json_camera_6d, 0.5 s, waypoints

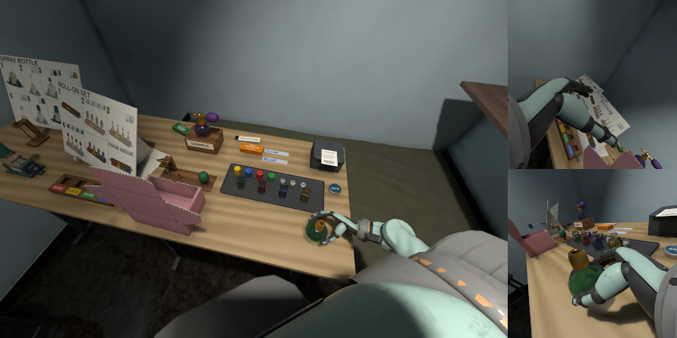R 201 193 632, -84 51 21, -30 -74 60, 62, tips 13 2 105, 18 76 105, 3 77 105. L -472 42 304, 39 -61 69, 90 40 -16, 81, tips 13 10 103, 20 -89 104, 5 -89 105. Base. Head -24 48. Camera 652, 2 -64 -77
{"right": {"position": [0.201, 0.193, 0.632], "rotation": [-0.460, -0.442, -0.770, -0.296, -0.741, 0.603], "gripper": 0.062, "thumb": [0.013, 0.002, 0.105], "index": [0.018, 0.076, 0.105], "middle": [0.003, 0.077, 0.105]}, "left": {"position": [-0.472, 0.042, 0.304], "rotation": [0.176, -0.689, -0.703, 0.902, 0.399, -0.164], "gripper": 0.081, "thumb": [0.013, 0.010, 0.103], "index": [0.020, -0.089, 0.104], "middle": [0.005, -0.089, 0.105]}, "base": [0.000, 0.000, 0.000], "head": [-0.420, 0.837]}

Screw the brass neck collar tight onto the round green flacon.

{"right": {"position": [0.167, 0.185, 0.638], "rotation": [-0.456, -0.431, -0.778, -0.315, -0.740, 0.595], "gripper": 0.047, "thumb": [0.015, 0.030, 0.102], "index": [0.017, 0.057, 0.104], "middle": [0.003, 0.068, 0.104]}, "left": {"position": [-0.472, 0.043, 0.304], "rotation": [0.176, -0.689, -0.703, 0.902, 0.398, -0.165], "gripper": 0.081, "thumb": [0.013, 0.010, 0.103], "index": [0.020, -0.089, 0.104], "middle": [0.005, -0.089, 0.105]}, "base": [-0.017, -0.022, -0.016], "head": [-0.418, 0.836]}
